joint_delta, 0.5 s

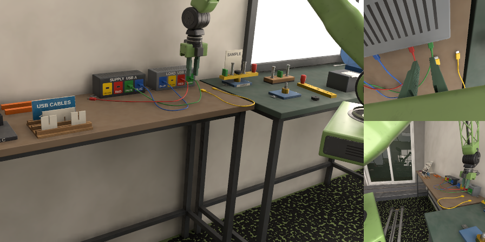R joints 10 40 111 0 29 14, 791 -135 62, 0 0 -100, -42 -91 0, 25. Torso joints 653. Base. Camera 24 1379 490, 44 -83 -35, -87 -49 5

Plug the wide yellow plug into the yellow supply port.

R523480570504453448500 B500500500
